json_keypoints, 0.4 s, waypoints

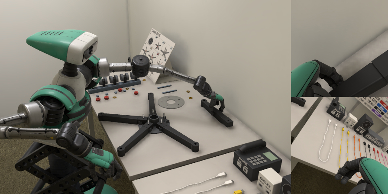R 354 -455 181, 1 -1 -100, 96 27 0, 50, tips 15 14 125, 24 80 126, 7 79 125, -10 40 66, -21 39 59. L 771 309 24, 1 0 -100, -85 -53 -1, 29, tips 15 -24 125, 24 -67 126, 6 -67 126, -10 -40 66, -21 -39 60. Base. Camera 652 -1309 954, -15 87 -46, 99 15 -3
{"right": {"points": [353.2, -453.0, 300.7, 320.1, -463.9, 180.7, 387.7, -445.1, 180.8], "thumb": [15.2, 14.2, 124.7], "index": [24.1, 79.5, 125.7], "middle": [6.5, 79.3, 125.5], "ring": [-9.9, 40.3, 65.7], "little": [-21.4, 38.9, 59.4]}, "left": {"points": [770.0, 308.8, 143.7, 750.7, 296.5, 23.4, 792.1, 322.2, 24.0], "thumb": [14.5, -23.6, 125.1], "index": [23.7, -67.4, 125.9], "middle": [6.1, -67.4, 126.0], "ring": [-9.7, -40.2, 66.0], "little": [-21.1, -38.7, 59.7]}, "base": [0.0, 0.0, 0.000]}

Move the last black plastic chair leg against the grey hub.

{"right": {"points": [353.1, -452.9, 300.8, 319.9, -463.9, 180.7, 387.8, -445.0, 180.9], "thumb": [15.0, 13.6, 124.6], "middle": [6.5, 79.0, 125.4], "ring": [-9.9, 40.4, 65.8], "little": [-21.2, 39.5, 58.6]}, "left": {"points": [770.0, 308.7, 143.3, 758.1, 301.0, 23.1, 784.6, 317.4, 23.5], "thumb": [18.7, -58.9, 111.6], "index": [21.9, -50.8, 120.3], "middle": [5.3, -50.8, 118.5], "ring": [-9.7, -40.2, 61.1], "little": [-20.2, -39.5, 54.9]}}
